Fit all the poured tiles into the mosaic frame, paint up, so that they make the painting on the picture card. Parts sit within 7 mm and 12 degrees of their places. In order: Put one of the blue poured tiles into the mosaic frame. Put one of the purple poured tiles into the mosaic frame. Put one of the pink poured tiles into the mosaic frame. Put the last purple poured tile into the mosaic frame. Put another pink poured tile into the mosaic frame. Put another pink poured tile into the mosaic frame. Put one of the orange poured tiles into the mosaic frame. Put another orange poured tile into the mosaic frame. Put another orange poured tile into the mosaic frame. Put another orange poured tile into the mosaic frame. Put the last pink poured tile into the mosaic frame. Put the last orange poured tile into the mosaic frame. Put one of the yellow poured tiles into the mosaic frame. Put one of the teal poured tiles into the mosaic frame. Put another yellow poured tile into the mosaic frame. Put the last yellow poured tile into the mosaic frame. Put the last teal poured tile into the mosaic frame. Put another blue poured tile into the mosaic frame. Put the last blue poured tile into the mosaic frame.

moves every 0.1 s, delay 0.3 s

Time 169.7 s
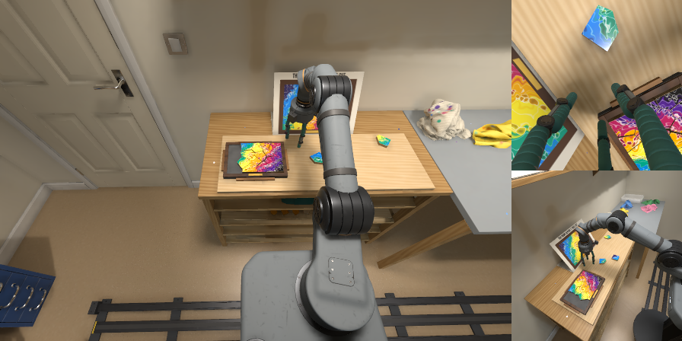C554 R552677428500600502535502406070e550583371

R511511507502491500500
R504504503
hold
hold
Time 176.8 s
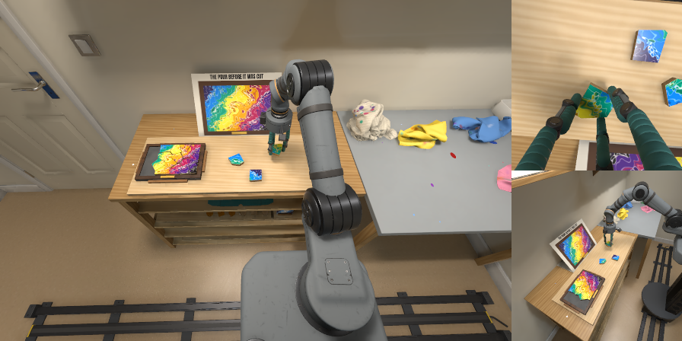C554 R516676408500600502421501439054e526566361

R458502477499540500500
R465504481499534501500
R475507486500525501500
R485509491500516500500
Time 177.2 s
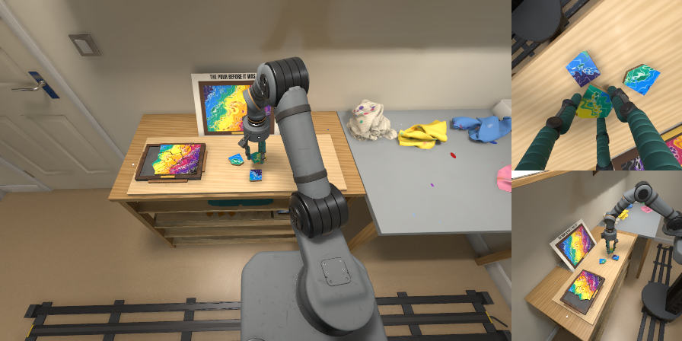C554 R496677396501600500400501501054e511563356

R493506496500508500500
hold
hold
R501499500
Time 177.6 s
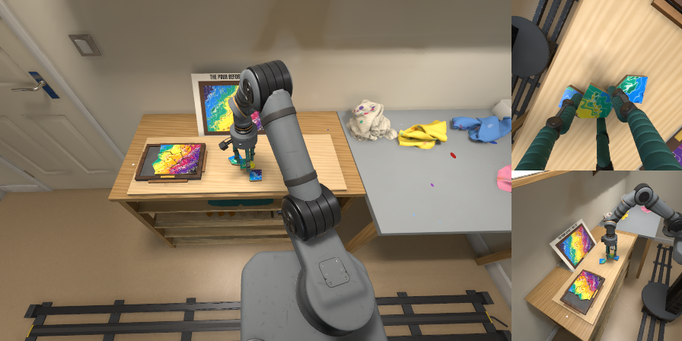C554 R488680392500600500404500528054e505564354

B500501500
B500505500
B500513500
B500523500
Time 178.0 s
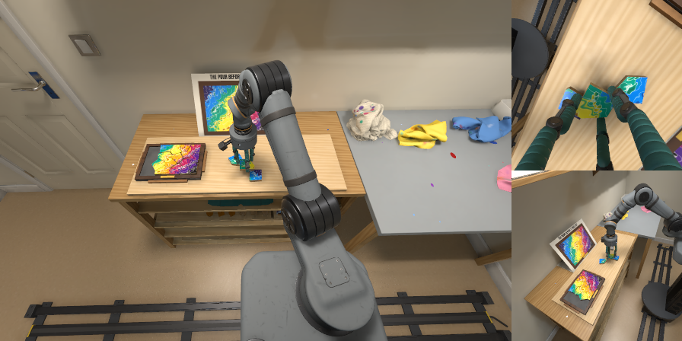C554 R488680392500600500404500528054e505564354

B500532500
R498500500500500499500 B500539500
B500546500
B500553500
